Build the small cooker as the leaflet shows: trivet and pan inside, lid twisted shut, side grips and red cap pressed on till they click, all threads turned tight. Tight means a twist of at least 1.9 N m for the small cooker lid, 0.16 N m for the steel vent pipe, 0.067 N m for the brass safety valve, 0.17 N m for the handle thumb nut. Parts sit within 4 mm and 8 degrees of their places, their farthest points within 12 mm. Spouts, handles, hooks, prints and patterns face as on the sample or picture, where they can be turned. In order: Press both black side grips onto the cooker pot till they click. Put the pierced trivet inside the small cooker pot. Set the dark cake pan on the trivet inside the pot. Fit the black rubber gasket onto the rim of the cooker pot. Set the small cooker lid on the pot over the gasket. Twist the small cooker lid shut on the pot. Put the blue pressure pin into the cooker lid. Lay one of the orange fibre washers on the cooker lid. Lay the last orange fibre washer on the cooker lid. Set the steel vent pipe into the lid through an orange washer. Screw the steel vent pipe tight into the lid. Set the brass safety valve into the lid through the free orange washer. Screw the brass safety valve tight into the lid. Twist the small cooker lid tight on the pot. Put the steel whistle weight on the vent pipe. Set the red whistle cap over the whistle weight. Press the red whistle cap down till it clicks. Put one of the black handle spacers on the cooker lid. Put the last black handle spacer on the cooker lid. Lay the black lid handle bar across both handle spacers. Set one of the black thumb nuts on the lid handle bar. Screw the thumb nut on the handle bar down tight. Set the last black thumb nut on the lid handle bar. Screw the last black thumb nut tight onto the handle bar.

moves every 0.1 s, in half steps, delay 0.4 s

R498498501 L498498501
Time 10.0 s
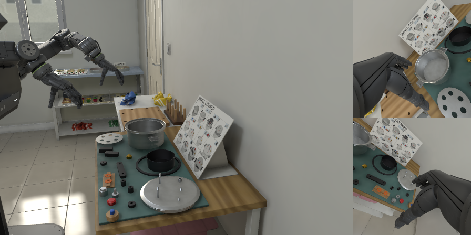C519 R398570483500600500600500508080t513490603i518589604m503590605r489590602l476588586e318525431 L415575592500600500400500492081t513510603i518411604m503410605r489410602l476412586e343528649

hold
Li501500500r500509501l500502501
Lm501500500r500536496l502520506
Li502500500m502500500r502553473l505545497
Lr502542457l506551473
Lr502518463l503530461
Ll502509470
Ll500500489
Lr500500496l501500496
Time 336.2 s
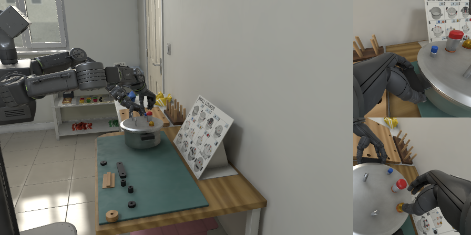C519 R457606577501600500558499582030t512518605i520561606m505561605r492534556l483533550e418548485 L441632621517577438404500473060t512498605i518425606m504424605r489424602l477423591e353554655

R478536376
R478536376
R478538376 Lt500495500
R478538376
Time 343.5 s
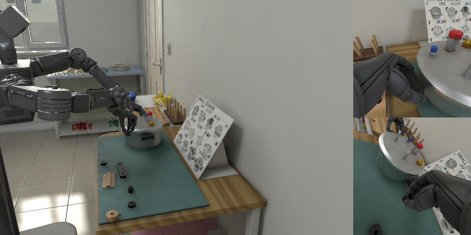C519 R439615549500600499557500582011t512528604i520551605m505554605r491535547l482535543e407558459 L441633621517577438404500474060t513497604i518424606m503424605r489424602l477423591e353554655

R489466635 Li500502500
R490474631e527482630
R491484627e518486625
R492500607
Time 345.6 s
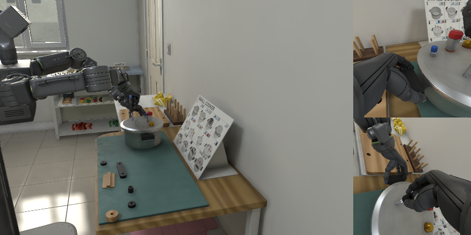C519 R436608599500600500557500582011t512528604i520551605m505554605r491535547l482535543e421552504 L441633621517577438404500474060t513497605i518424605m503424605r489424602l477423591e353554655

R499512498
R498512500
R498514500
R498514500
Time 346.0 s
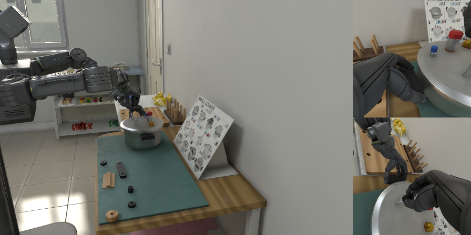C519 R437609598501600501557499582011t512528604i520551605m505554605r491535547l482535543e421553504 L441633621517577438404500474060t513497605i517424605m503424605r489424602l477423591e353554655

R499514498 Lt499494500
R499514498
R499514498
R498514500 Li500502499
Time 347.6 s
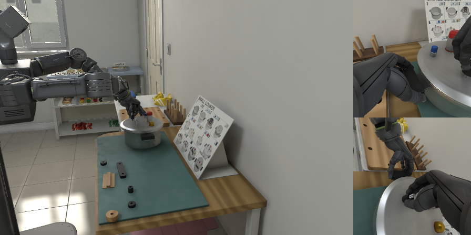C519 R437619598501600501557499582012t512528605i520551606m506554605r491536547l482535543e422558505 L441633621517577438404500473060t513497604i517424605m503424605r489424602l477423591e353554655

Rt500498500i500502500m500502500 Lm500502499
Rt500498500i500502500m500502500
Rt500497500i499502500m500503500
Rt500492500i499508499m500507500r500500502l500499503
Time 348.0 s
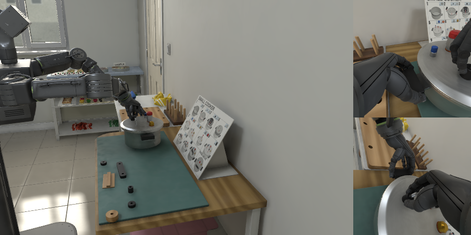C519 R437621598501600501558499582014t512527605i520552606m506555605r491536547l482535543e422558505 L441633621517577438404500473060t513497604i518424605m503424605r489424602l477423591e353554655

Ri500507499m499505500r500499503 Lm500501500
Ri501504500m499501500r500498506l500498505 Li499502500
Ri501501500 Li499502501m500501501
Rt501500500r500500503l500500502
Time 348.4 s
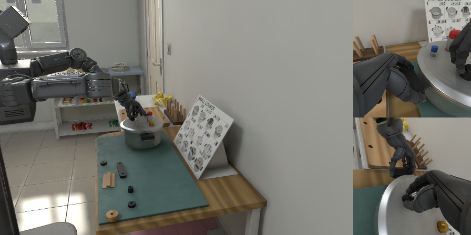C519 R437621598501600501557499582022t512523605i519557606m506559605r491536547l482535543e422558505 L441633621517577438404500473060t513497604i518425605m503424605r489424602l477423591e353554655

Rr500500502l501500501
Rr500500502l501500501
hold
Rl500500501
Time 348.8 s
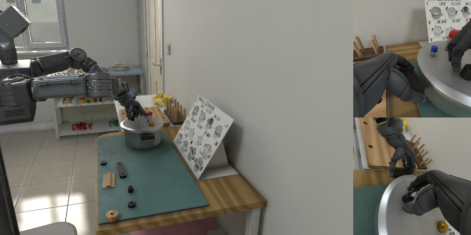C519 R437621598501600501557499582030t513518605i520561605m505560605r491534554l482533548e422558505 L441632621517577438404500473060t513497604i517424606m503424605r489424602l477423591e353554655

Rl500500501 Li500502500
R498496500
R498480500 Li500502499
R499458498t500499500m500501500
R500436482
R501426461 Lt499493500
R507438426
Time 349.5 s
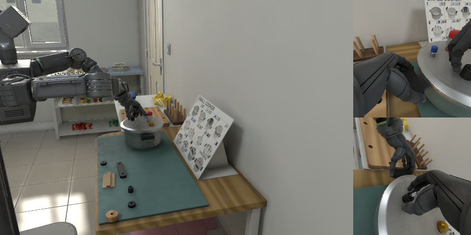C519 R437620598501600501558499582029t513518605i520561605m505560605r491534555l482533550e421558505 L441632621517577438404500473060t513497604i517424606m503424605r489424602l477423591e353554655

R509460397 Lm499502499
R512482378500500502500e480494384
R514496370e472500383 Li501503501
R512504367 Lm500502500
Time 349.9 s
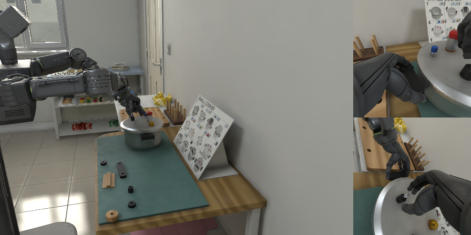C519 R437609593501600501558498582031t513517605i520561605m505561605r491534555l482533550e421553498 L441633621517577438404500474060t513497604i517424605m503424606r489424602l477423591e353554655

R512510367 Lt499494501
R512514367
R514516368 Lm501502500
R514520368
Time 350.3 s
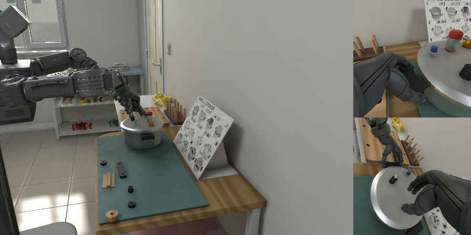C519 R439607575501600502558498582031t513517605i520561605m505561605r491534555l482533550e416552478 L441633621517577438404500474060t512497604i518424605m503424605r489424602l477423591e353554655

R514522370 Li500503500
R512524369
R511524371498500501500 Lt499494500
R511526371 Li499503500
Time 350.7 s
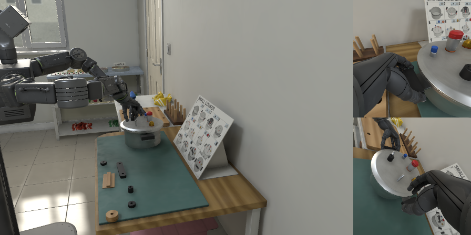C519 R442609553501600502557498582031t513517605i520561605m505561605r491534555l482533550e407557459 L441632621517577438404500473060t512497605i518424605m503424605r489424602l477423591e353554655

R511528371 Lm500502501
R511530373
R513534374498500500500
R513536376
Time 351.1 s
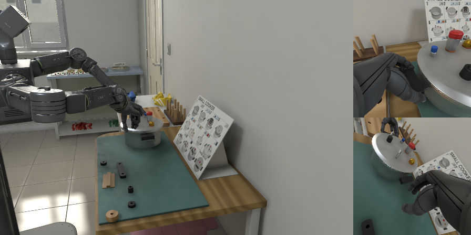C519 R444613531500600501557499582031t513517605i520561605m505561605r491534555l482533550e394562444 L441632621517577438404500473060t512497605i518424605m503424605r489424602l477423591e354554655

R513540376 Lt500495500
R512544378e452514478
R511550381e460514485
R511554392e474514490 Li501503500m500502499
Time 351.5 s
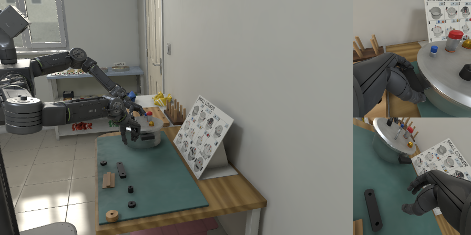C519 R447620507500600501557499582031t513517605i520561605m505561605r491534555l482533550e381565436 L441632621517577438404500473060t512497605i517424605m503424606r489424602l477423591e354554655

R508558405e485508494
R506556430e496504499
R503546453e505504503 Lm500501500
R501530478
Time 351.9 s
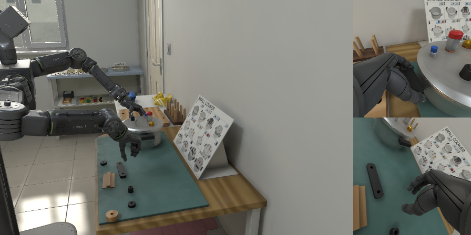C519 R449628487500600501557499582031t513517605i520561605m505561605r491534555l482533550e374567432 L441632621517577438404500473060t512497605i517424605m503424606r489424602l477423591e354554655

Lt501495500i500502501
R498504500498500500500
hold
Li500503500
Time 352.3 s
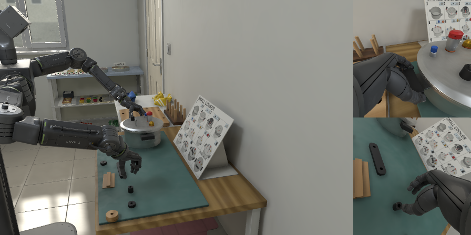C519 R451636477500600501557499582031t513517605i520561605m505561605r491534555l482533550e373568432 L441633621517577438404500473060t512497605i518424605m503424605r489424602l477423591e354554655

L498498500
hold
hold
R497496503
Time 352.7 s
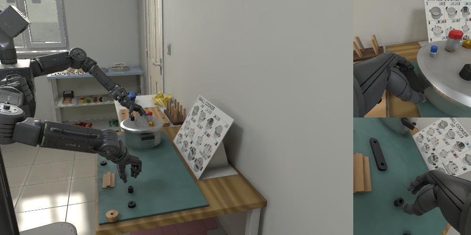C519 R451637477500600500557500582031t513517605i520561605m505561605r491534555l482533550e374568432 L441633621517577438404500474060t513497604i518424606m503424605r489424602l477423591e354554655

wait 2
Lm501502500
hold
Lt501494500
hold
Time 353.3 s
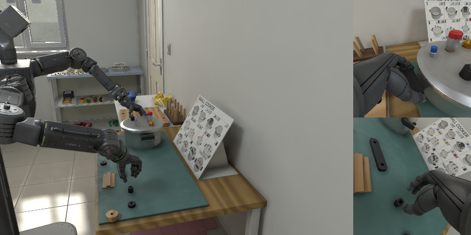C519 R451637477500600500557500582031t513517605i520561605m505561605r491534555l482533550e374568432 L441632621517577438404500474060t512497604i518424606m504424605r489424602l477423591e354554655

R496504501 Lm500502500
R496518499
R498532500
R498544500 Lt501494501
R498544500 Li499502500
R498538500 Lm499502500
R498528500
hold
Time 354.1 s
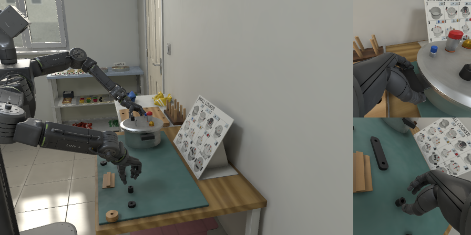C519 R451642477500600500557500582031t513517605i520561605m505561605r491534555l482533550e375568433 L441632621517577438404500474060t512497604i518424606m504424605r489424602l477423591e354554655

hold
hold
Rt500506500i500494500m500495500 Lt501494500i501503500
Lm501501500
